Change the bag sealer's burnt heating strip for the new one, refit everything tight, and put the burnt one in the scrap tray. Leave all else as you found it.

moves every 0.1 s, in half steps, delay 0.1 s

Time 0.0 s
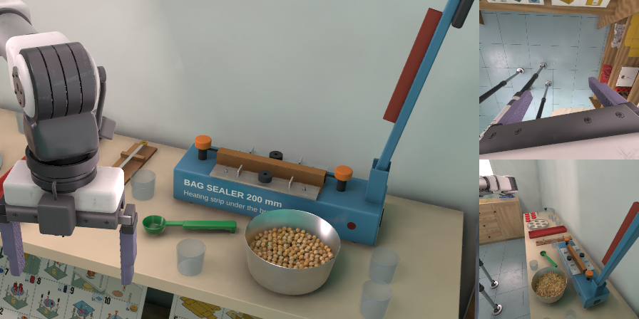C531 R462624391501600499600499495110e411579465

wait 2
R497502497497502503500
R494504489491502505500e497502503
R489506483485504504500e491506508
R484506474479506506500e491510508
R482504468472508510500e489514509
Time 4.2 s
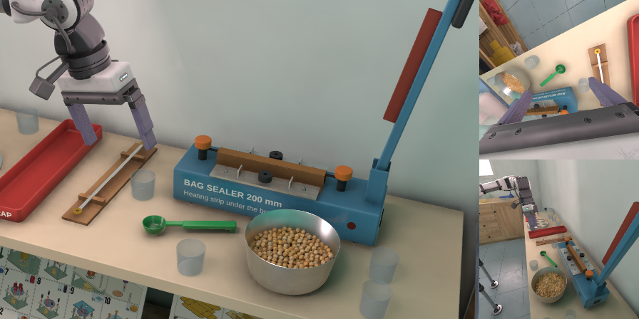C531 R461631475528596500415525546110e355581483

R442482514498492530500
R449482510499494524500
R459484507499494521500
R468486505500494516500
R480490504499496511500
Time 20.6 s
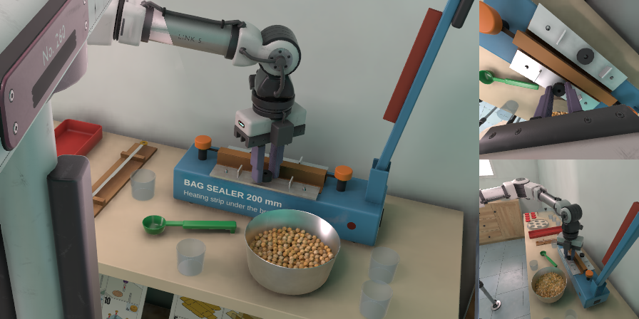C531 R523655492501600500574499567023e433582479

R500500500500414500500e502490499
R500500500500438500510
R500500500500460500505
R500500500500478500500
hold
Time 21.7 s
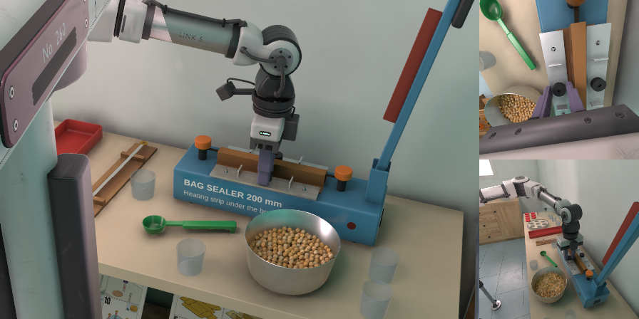C531 R523655492501600500531500595028e434581478

R500500500500598500500
R500500500500606500500
R500500500500608500500e498508501
R500500500500608500500
R500500500500608500500e501510502
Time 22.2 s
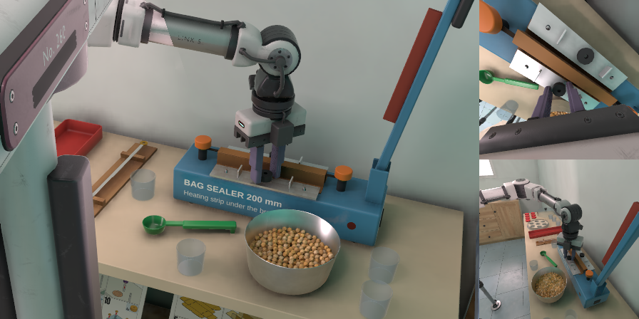C531 R523655492502600500595498531028e433583479

R500500500501610502500
R500500500501610502500e500504500
R500500500500608500500
R500500500500608500500e498508501
R500500500500610500500
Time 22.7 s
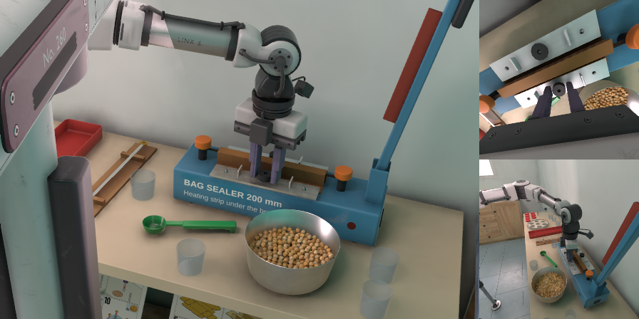C531 R523655492502600500576499435028e432586479

R500500500500610500500e503502500
R500502500500608500500
R500500500500608500500
R500500500500608500500e500502500
R500500500501610502500
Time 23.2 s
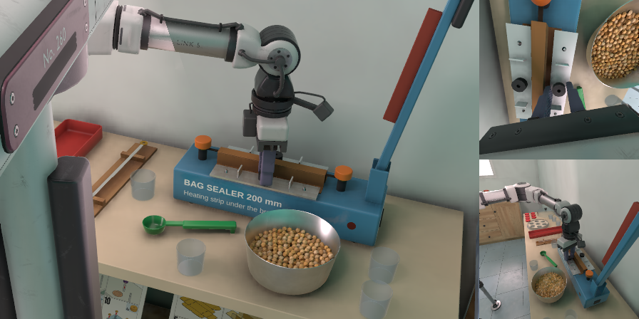C531 R523655492502600499483500401028e432587479

R500500500501610502500
R500500500500608500500e500502500
R500500500500608500500
R500500500500610500500e500502500
R500500500500610500500
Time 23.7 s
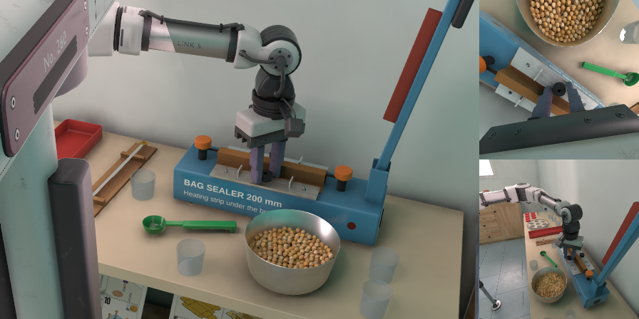C531 R523655492501600500407501464028e433589479

R500500500500608500500e500502500
R500500500500608500500
R500500500500606500500e498504501
R500500500500586500500
R500500500500562500483
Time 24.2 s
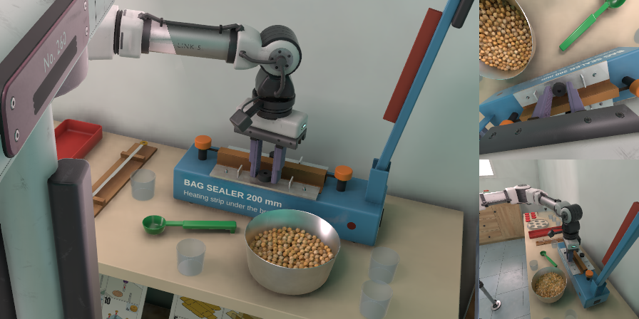C531 R523654492501600500419501559028e432589479

R500502500500538500500
R500500500500516500500
R499500498500486500500e499494498
R500500500500456500500
R500500500500424500500
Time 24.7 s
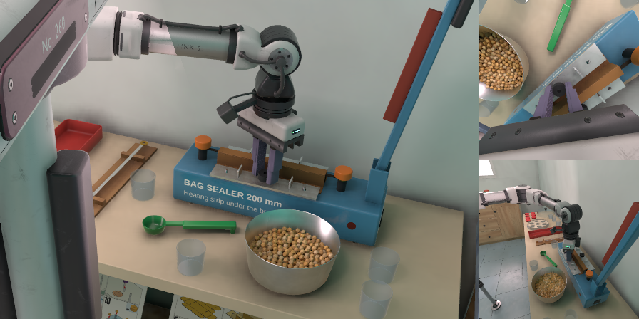C531 R523655492501600500428501570024e432590479

R500500500500402500500e500492500
R500500500500392500500
R500500500500390500500e500496500
R500500500500392500500
R500500500500392500500e500496500
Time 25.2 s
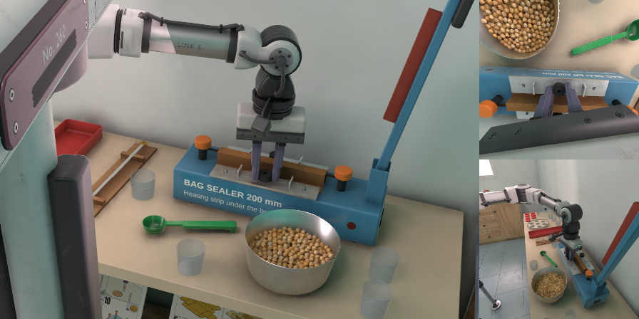C531 R523655492501600500401501483024e433589479

R500500500500390500500e502488499
R500500500500390500500
R500500500500392500500
R500500500500392500500e497490500
R500500500500390500500
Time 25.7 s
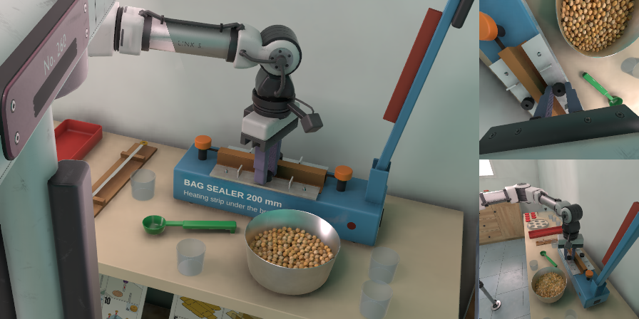C531 R523655492501600499463500407024e433587479

R500500500500390500500
R500500500500392500500e500496500
R500500500500392500500
R500500500500390500500e502488499
R500500500500390500500
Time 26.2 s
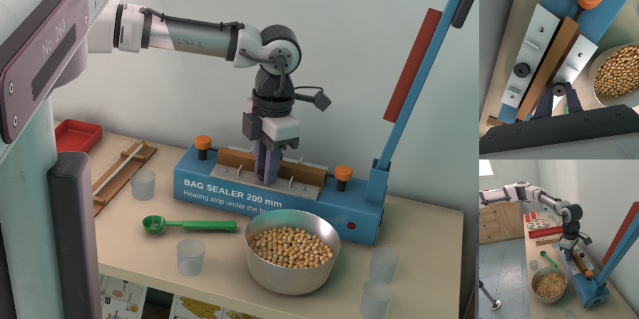C531 R523655492501600499561499421024e433586479

R500500500500392500500e502488499
R500500500500392500500
R500500500500390500500
R500500500500390500500e502490499
R500498500500392500500
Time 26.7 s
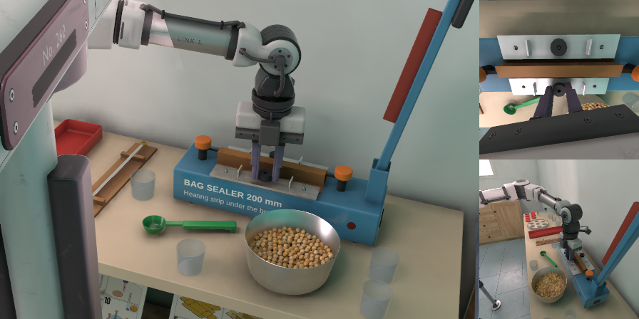C531 R523655492502600500599498512024e433583479

R500498500500392500500e502488499
R500498500500390500500
R500498500500394500500e503484497
R500498500500414500500
R500498500500438500510
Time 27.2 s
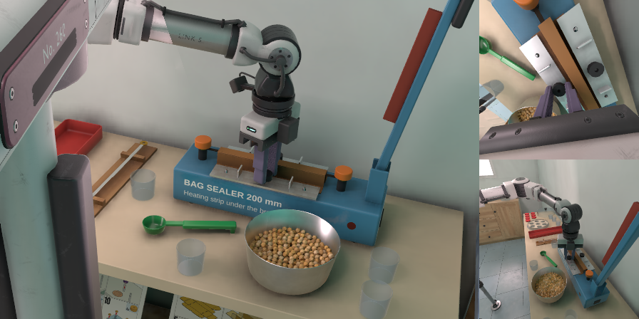C531 R523655492501600500544500590024e434580478

R500498500500460500504
R500498500500478500500
hold
hold
hold
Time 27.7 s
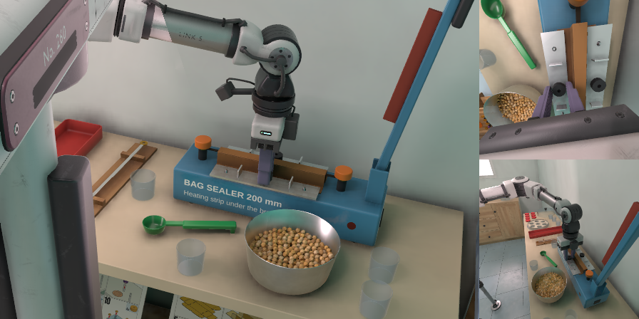C531 R523654492501600500519500598028e434580478

hold
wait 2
R500502500500522500500
R500502500500550500500e500500500
R500500500500576500500
R500498500500598500500
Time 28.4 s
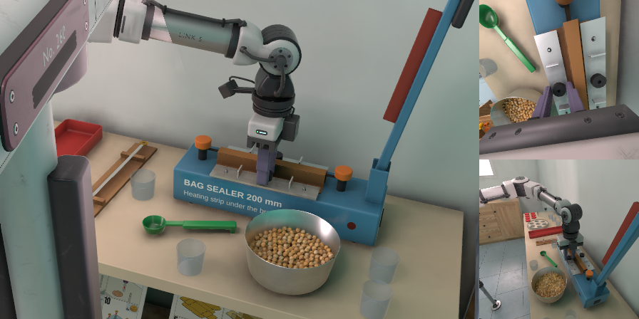C531 R523654492501600500544500590028e433581478

R500500500500608500500e498508501
R500502500500608500500
R500500500500608500500e498508501
R500500500500608500500
R500500500501610502500e500506500
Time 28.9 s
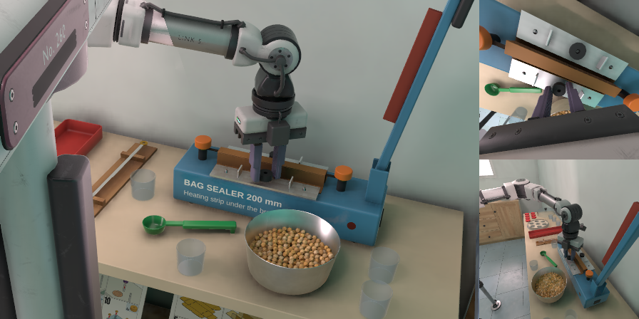C531 R523654492502600500599498511028e433584479

R500500500500610500500
R500500500500608500500e498508501
R500500500500608500500
R500500500500610500500e500504500
R500502500500608500500
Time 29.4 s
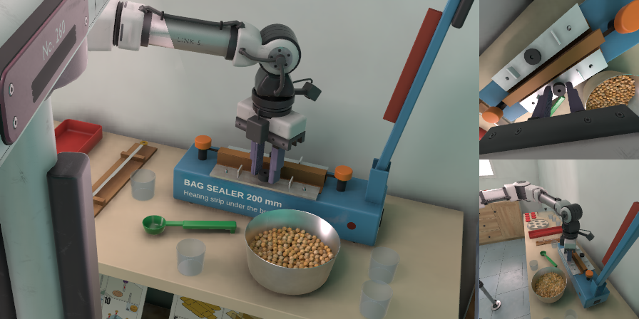C531 R523654492502600499561499421028e433586479

R500500500500608500500e500504500
R500500500500610500500
R500500500500610500500e500502500
R500500500500608500500
R500500500500608500500e500502500
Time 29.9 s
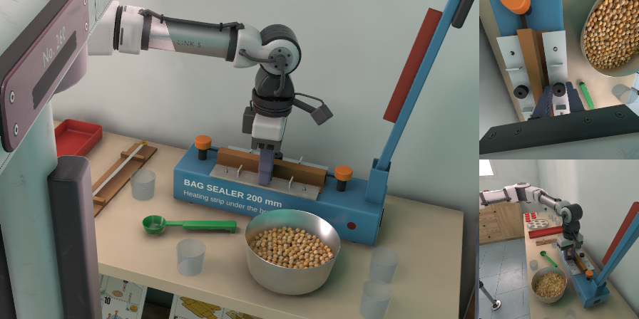C531 R523655492501600499463500407028e433588479

R500500500500608500500
R500500500502610499500e497502500
R500500500502610499500
R500500500500608500500e500504500
R500500500500608500500
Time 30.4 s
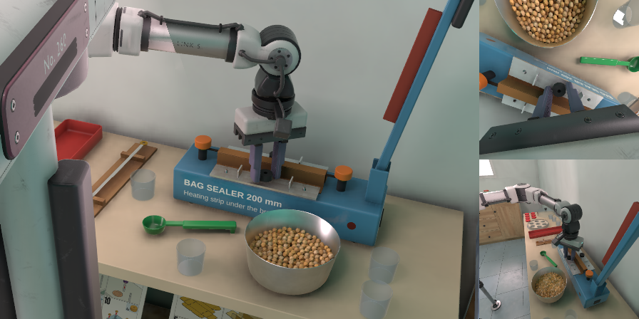C531 R523654492501600500401501484028e432589479

R500500500500610500500e500502500
R500500500500606500500
R502500499500586500500
R500500500500562500483e500498500
R500500500500538500500
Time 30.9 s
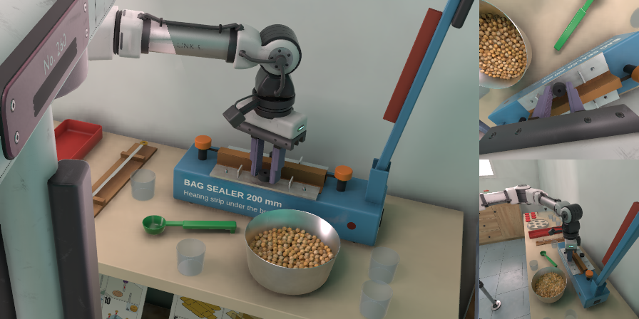C531 R523655492501600500426501568028e432590479

R500500500500516500500
R500502500500486500500
R500500500500456500500
R500500500500424500500e500498500
R500500500500402500500
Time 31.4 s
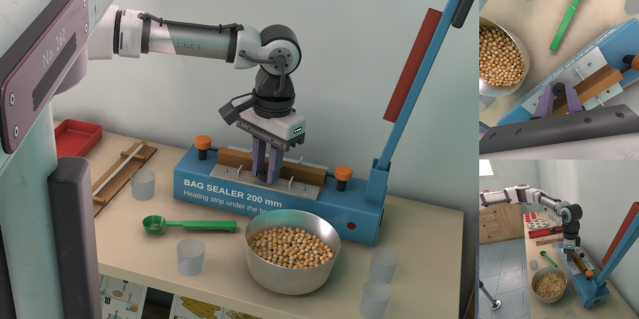C531 R523654492501600500420501559024e432590479

R500500500500394500500e500496500
R500500500500392500500
R500500500500390500500e500494500
R500500500500390500500
R500500500500390500500e502490499
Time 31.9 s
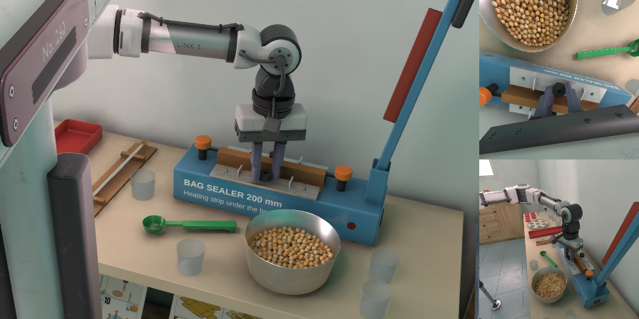C531 R523654492501600500407501463024e432589479

R500500500500392500500
R500500500500392500500e500494500
R500500500500390500500
R500500500500390500500e500494500
R500500500500392500500
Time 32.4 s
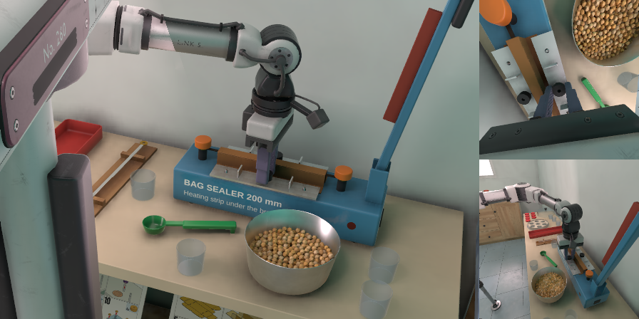C531 R523654492501600500484500401024e433587479

R500500500500392500500e502488499
R500500500500390500500
R500500500500390500500
R500500500500392500500e502490499
R500500500500392500500
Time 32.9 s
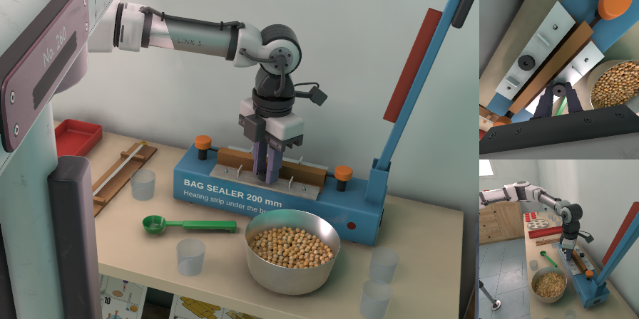C531 R523654492501600500576499435024e433585479

R500500500500390500500e502488499
R500500500500390500500
R500500500500392500500
R500500500500392500500e502488499
R500500500500390500500
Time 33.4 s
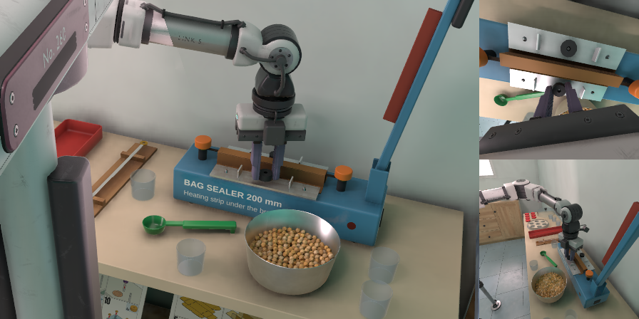C531 R523654492501600500595499531024e433583479

R500500500500390500500
R500498500500394500500e502490499
R500498500500414500500
R500498500500438500510
R500498500500462500504e502492499
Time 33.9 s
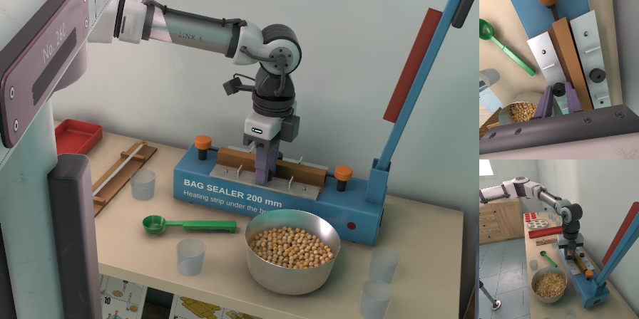C531 R523654492501600500533500594024e433581478

R500500500500480500500
R500500500500492500500
hold
hold
hold
hold
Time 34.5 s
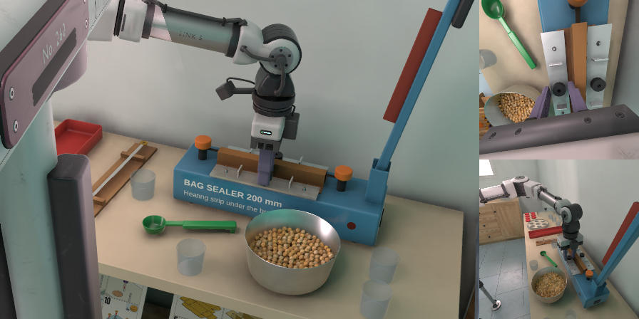C531 R523654492501600500520500598034e434580478

hold
hold
hold
R500500500500522500500
R500500500500548500500
R500500500500576500500e500502500
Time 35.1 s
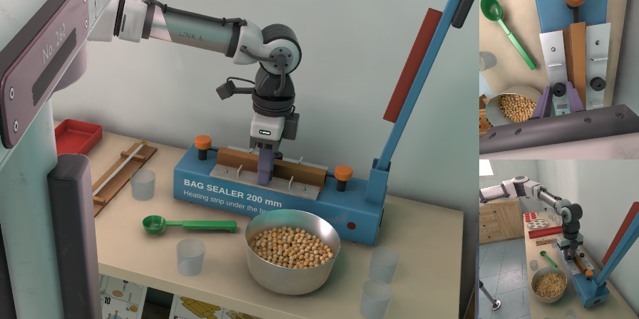C531 R523654492501600500531500595028e433581479

R500500500500598500500
R500498500500608500500
R500500500500608500500e498508501
R500500500500608500500
R502500499500610500500e498510501
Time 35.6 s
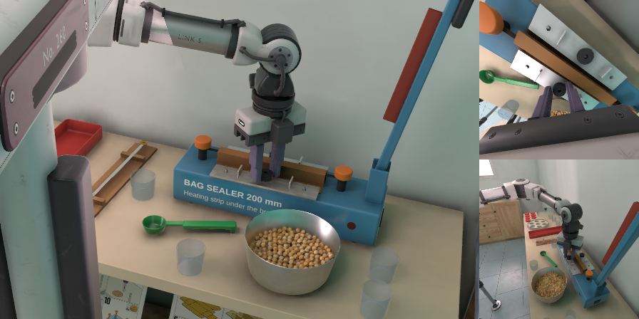C531 R523654492501600500595499532028e433583479

R500500500500610500500
R500500500500608500500e500504500
R500502500500608500500
R500500500500608500500e500504500
R500500500500608500500
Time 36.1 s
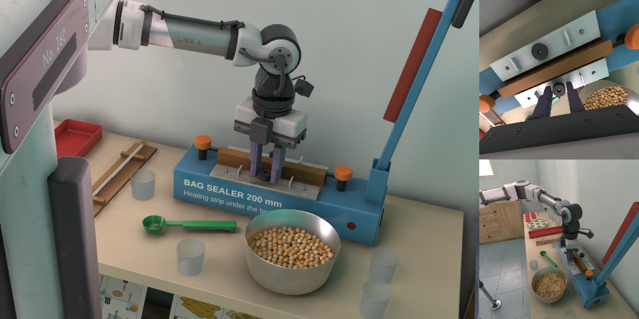C531 R523654492502600499576498435028e433586479

R500500500500610500500e498508501
R500500500500610500500
R500500500500608500500e500502500
R500502500500608500500
R500500500500610500500e500504500
